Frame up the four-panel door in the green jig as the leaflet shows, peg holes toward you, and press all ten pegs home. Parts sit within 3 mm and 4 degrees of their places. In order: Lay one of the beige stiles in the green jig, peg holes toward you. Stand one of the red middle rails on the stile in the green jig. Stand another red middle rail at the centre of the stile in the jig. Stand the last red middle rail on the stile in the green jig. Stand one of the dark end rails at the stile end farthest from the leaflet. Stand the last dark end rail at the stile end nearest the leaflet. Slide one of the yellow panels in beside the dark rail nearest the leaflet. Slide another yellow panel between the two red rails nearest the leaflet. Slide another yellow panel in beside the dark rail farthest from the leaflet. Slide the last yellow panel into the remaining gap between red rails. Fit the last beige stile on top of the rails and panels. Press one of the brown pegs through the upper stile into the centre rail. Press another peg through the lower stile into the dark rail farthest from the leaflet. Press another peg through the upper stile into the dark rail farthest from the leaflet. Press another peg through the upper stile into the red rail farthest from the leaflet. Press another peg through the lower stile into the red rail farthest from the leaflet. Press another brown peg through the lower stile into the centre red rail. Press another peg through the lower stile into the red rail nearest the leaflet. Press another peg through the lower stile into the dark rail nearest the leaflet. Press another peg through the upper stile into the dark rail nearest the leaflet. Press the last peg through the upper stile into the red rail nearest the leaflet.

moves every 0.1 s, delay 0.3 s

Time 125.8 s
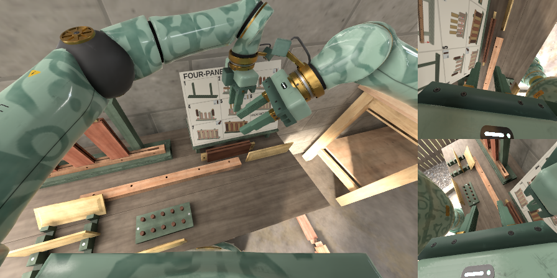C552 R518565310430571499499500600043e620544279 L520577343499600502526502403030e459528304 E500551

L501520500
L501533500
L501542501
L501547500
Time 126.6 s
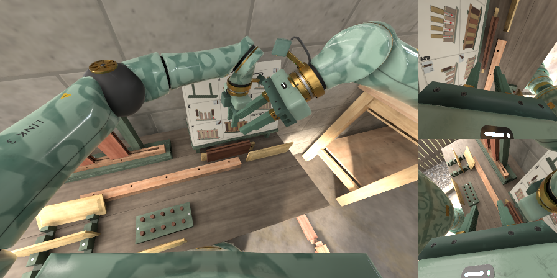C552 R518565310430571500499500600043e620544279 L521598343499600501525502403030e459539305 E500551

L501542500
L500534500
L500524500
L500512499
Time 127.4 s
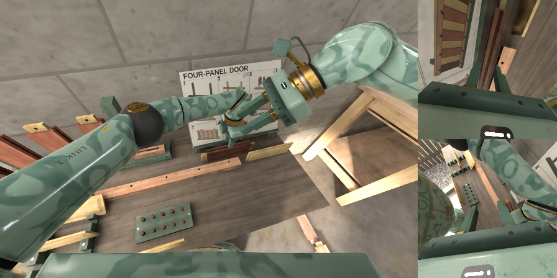C552 R518565310430571499499500600043e620544279 L521627344499600502525502403030e464557301 E500551

L500503500
L500505499
L500505499
L501505499
L501505499
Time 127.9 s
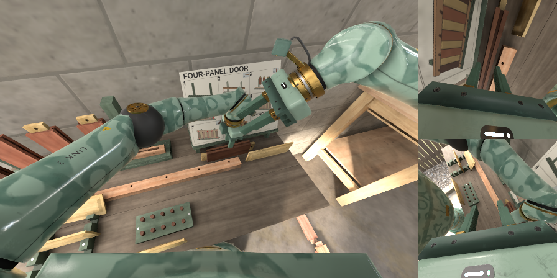C552 R518565310430571499499500600043e620544279 L521628344499600502525502403030e464558301 E500551

L500506499
L500505499
L500505499
L500505499
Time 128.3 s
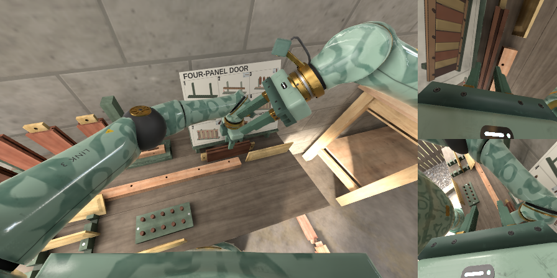C552 R518565310430571499499500600043e620544279 L521631344499600502525502403030e465559301 E500551

L500505500
L500505500
L500505500
L500506499
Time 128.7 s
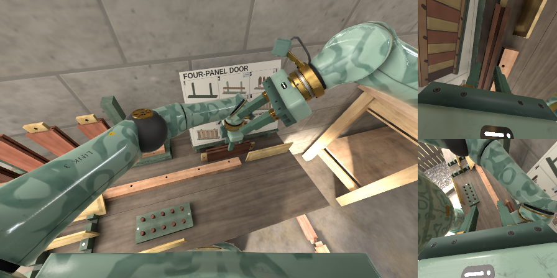C552 R518565310430571499499500600043e620544279 L521633343499600502525502403030e466560300 E500551

L500506499
L500505500
L500505500
L500505499
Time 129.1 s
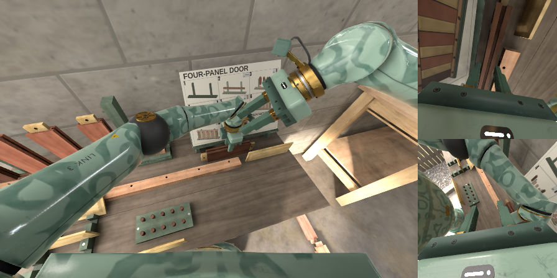C552 R518565310430571499499500600043e620544279 L521636343499600502525502403030e467562299 E500551

L500505499
L500505500
L500504500
L500502500
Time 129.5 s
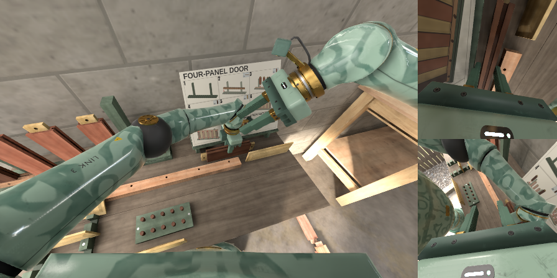C552 R518565310430571499499500600043e620544279 L521638343499600502525502403030e468563298 E500551

hold
hold
hold
hold
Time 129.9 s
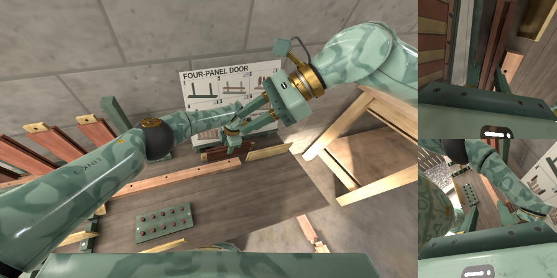C552 R518565310430571499499500600043e620544279 L521640344499600502525502403030e469564297 E500551

L500500500
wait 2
L500500499500500500470
hold
L500500500
hold
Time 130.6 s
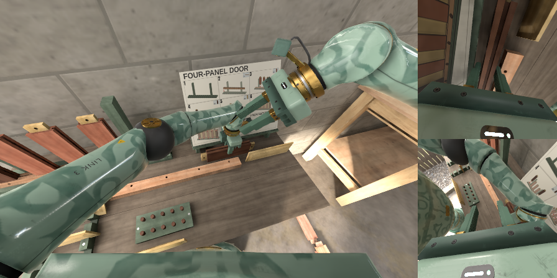C552 R518565310430571499499500600043e620544279 L522640344499600502525502403029e469564297 E500551

hold
hold
L500490500
L500478500
L500464500e486483510
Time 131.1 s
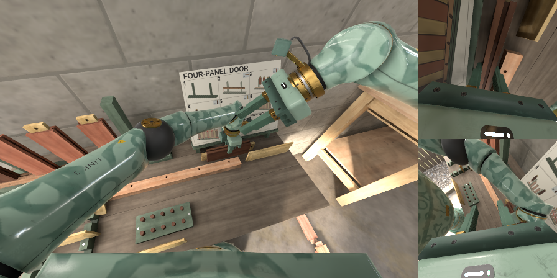C552 R518565310430571499499500600043e620544279 L522640344499600502525502403024e469564297 E500551

L499454498500500499500
L492453493500502495500
L485457487500503490500
L479466481501504486500
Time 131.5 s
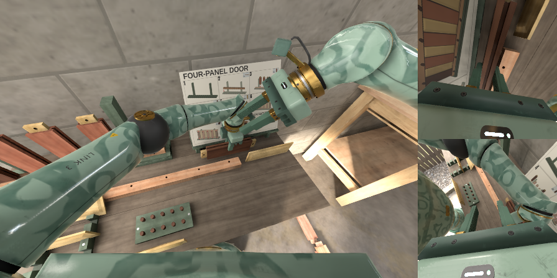C552 R518565310430571499499500600043e620544279 L522632343499600502525502403024e466560300 E500551

L476473477501505484500
L475477476501506483500
L475476476501506483500
L475476475501506483500
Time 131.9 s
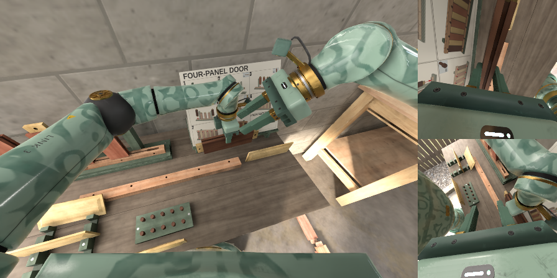C552 R518565310429571499499500600043e620544279 L517614339512599504522501402024e444553306 E500551

L475476475502505483500
L475476475502505483500e448516475
L475476476501506483500
L475476476501506483500
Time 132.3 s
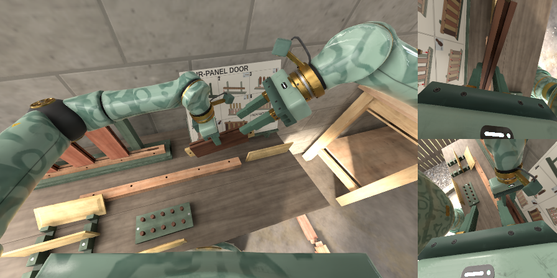C552 R518565310429571499499500600043e620544279 L506605329537593504513499401024e418557303 E500551

L476477477502506483500
L480481481502505487500
L486486486501503491500
L493493493500502495500
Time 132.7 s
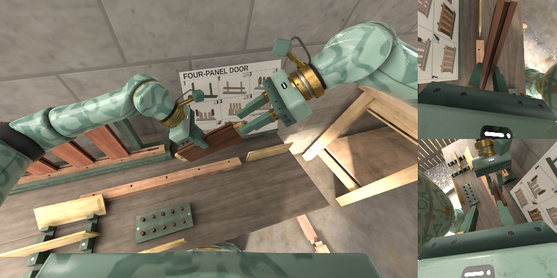C552 R518565310430571499499500600043e620544279 L496595318559581503505500400024e397562291 E500551

hold
L500499500500500499500
hold
hold
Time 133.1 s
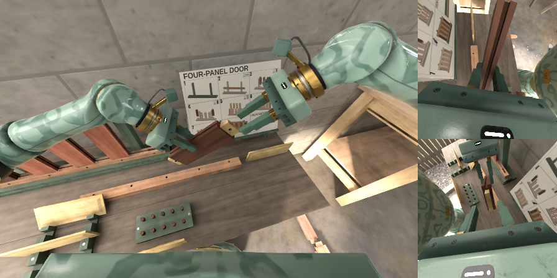C552 R518565310430571499499500600043e620544279 L489589313570571501500501400024e387564282 E500551

L500499499 B500501501
B499507509
B497518525
B494529541
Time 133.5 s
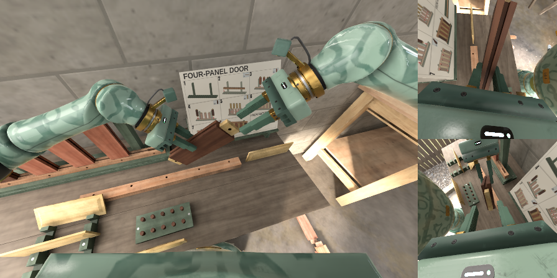C552 R518565310430571499499500600043e620544279 L489589313570571501500501400024e387564282 E500551

B492538552
B491542558
B492541556
B493535549
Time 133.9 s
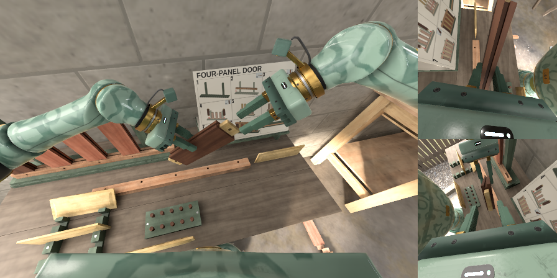C552 R518565310429571499499500600043e619544279 L489589312570571501500501400024e386564282 E500551

B495526536
B498515520
hold
hold
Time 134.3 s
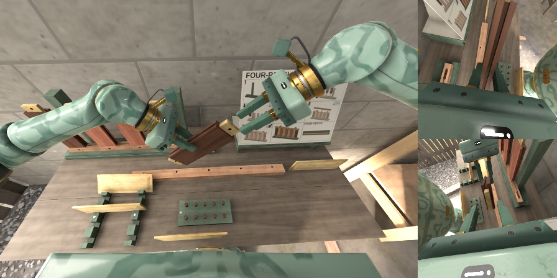C552 R519565310430571499499500600043e619544280 L490589312571571501500501400024e386564281 E500551

hold
hold
hold
hold
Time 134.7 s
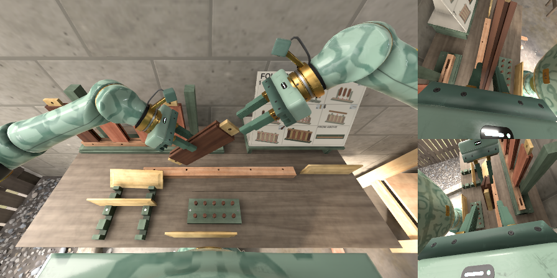C552 R518565310430571499499500600043e620544279 L489589312570571501500501400024e386564282 E500551

hold
hold
hold
R495504500500501500500
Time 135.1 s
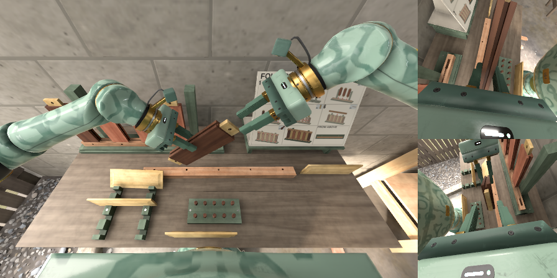C552 R518565310430571499499500600043e620544279 L490589312570571501500501400024e387564282 E500551

R489510501500502501500
R484514501
R482516501
R482517501
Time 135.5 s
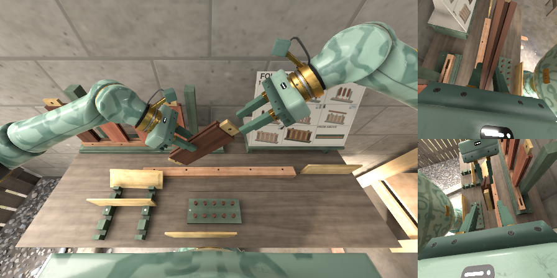C552 R518565311430571500500500600043e620545279 L490589313570571501500501400024e387564282 E500551

R482517500
R484515499
R488512499
R494507499
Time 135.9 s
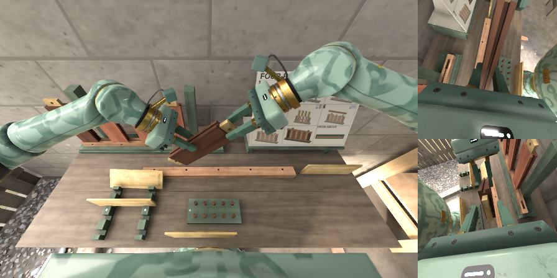C552 R510572311429570501501500600043e615548284 L490589312570571501500501400024e387564282 E500551

R498502499
hold
R500499500500501500460
R500499500500500500460
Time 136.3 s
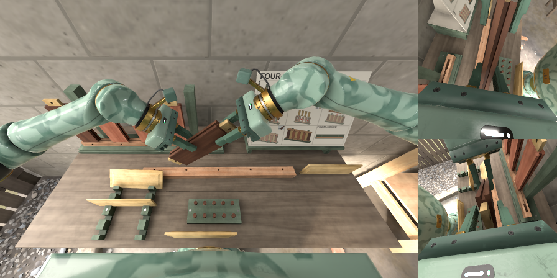C552 R505577311429570501501500600043e612551286 L490589312570571501500501400024e387564282 E500551

R500499499500500500462
hold
hold
hold
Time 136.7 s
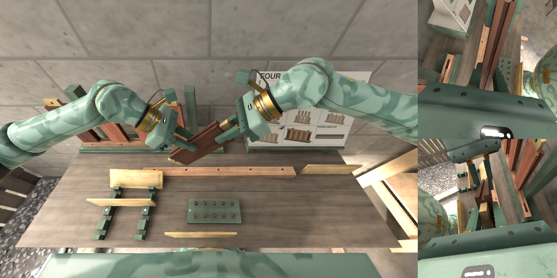C552 R505577311429570501501500600024e612551287 L490589312570571501500501400024e387564282 E500551

L500500500500499500522
hold
hold
R500499500
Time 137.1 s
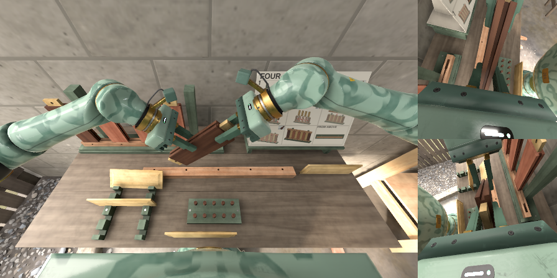C552 R505577311429570501501500600024e612551287 L490589312571571500499501400025e387564282 E500551

L496496499
L490490499
R499499500500500499500 L480484499501500501500
R499500501500500495500 L468480498501500503500
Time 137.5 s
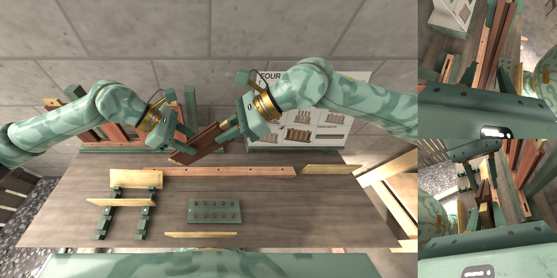C552 R505578311429571501502500600024e612551287 L489589312571571501500501400046e387564282 E500551

R497501504500500491500 L458486496500500506500
R496502506501500487500 L453498495500500510500
R495503508501499485500 L451509493499501513500
R495503511500499484500 L450513492499501514500
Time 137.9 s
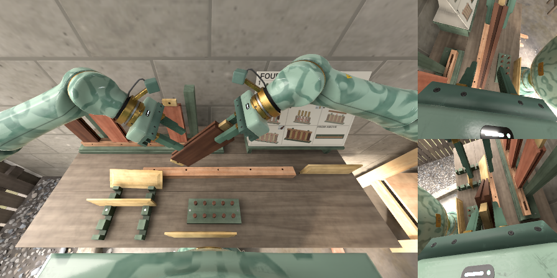C552 R504578312435576501502500600024e609548290 L476582312567574502501502400046e378557275 E500551

R495503515500500483500 L449515492499500515500
R495503521500500483500 L448515492500500515500
R496502527500500483500 L448515492500500515500
R496502534501500483500 L449514493500500515500
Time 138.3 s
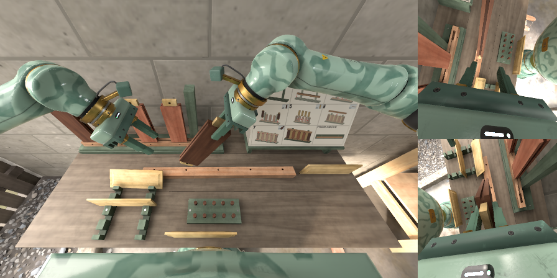C552 R503580316453588500501500600024e600542296 L458585309554584501500501400046e372552267 E500551

R496501539501499484500 L457512493499500513500
R496501544501499484500 L466509494499500511500
R496502545501500485500 L479506496500500507500
R496505543501500488500 L491502499
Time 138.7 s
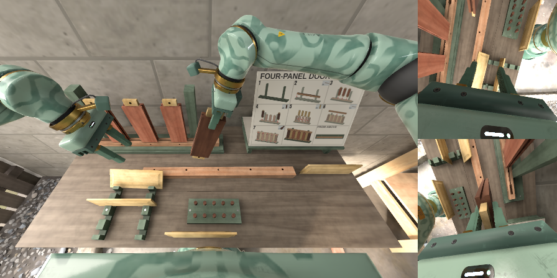C552 R501582329478597500500501600024e584531303 L437591307536593501500502400046e366547256 E500551

R498506537501500492500
R500506529
R501505518501500499500
R501502508
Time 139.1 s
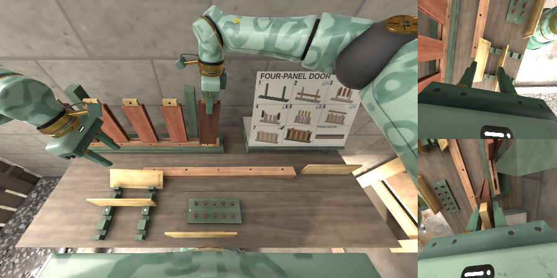C552 R499584347498600499500501600024e562525306 L429594305529596501500501400046e365545252 E500551

L500500499
R500500499
hold
R500500500 L500499499
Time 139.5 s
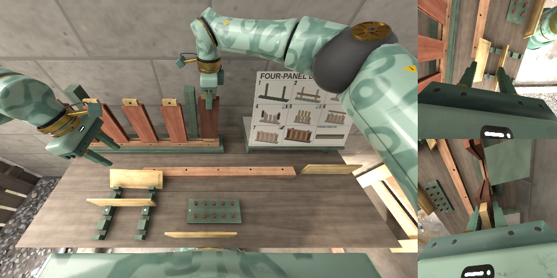C552 R499585354500600499500501600024e554527306 L429594305529596501500501400046e364546252 E500551

R500502500
R499504500
R499505501
R499504501
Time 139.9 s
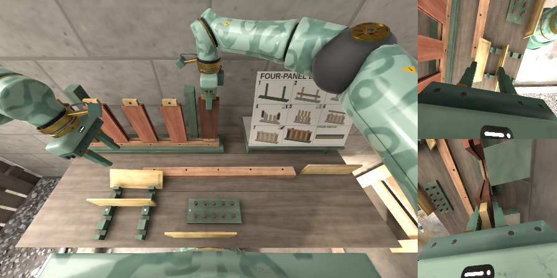C552 R499586354500600499500501600024e554528306 L429594305529596501500501400046e364545252 E500551

R499506500
R500500500500500500500
hold
hold
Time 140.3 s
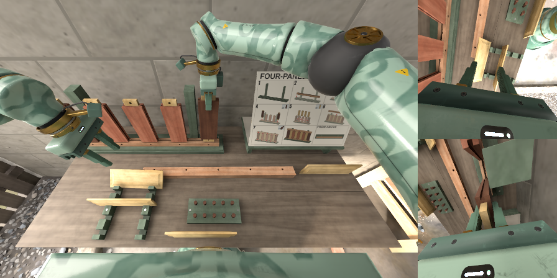C551 R499587354500600499500501600024e553528306 L429594305529596501500501400046e364546252 E500551

R500500499501500500500
hold
hold
R499497501
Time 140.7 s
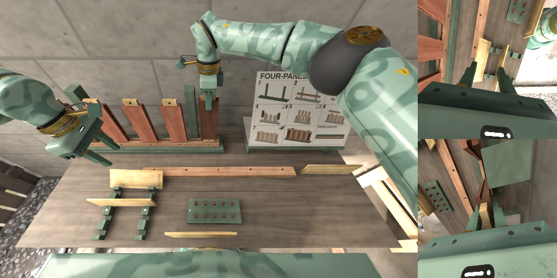C552 R499587354500600499500501600024e553528306 L429594305529596501500501400046e364546252 E500551

R499495500
R500494500
hold
R500498499
